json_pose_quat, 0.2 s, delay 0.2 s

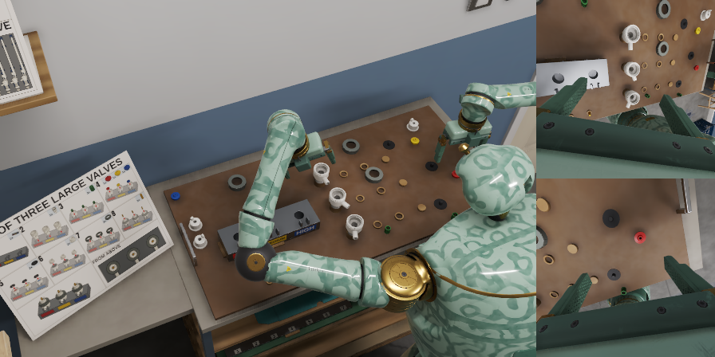R 445 -167 143, 0 0 -100, -17 -99 0, 110. L 490 279 247, 13 -40 -91, -26 -90 36, 110. Base. Camera -325 751 1348, 58 -25 -78, -40 -92 1
{"right": {"position": [0.445, -0.167, 0.143], "rotation": [0.001, -0.996, 0.086, -0.002], "gripper": 0.110}, "left": {"position": [0.490, 0.279, 0.247], "rotation": [0.195, 0.969, -0.118, 0.092], "gripper": 0.110}, "base": [0.000, 0.000, 0.000]}

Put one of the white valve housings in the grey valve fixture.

{"right": {"position": [0.444, -0.167, 0.144], "rotation": [0.001, -0.996, 0.086, -0.003]}, "left": {"position": [0.495, 0.200, 0.216], "rotation": [0.084, 0.995, -0.049, 0.015]}}
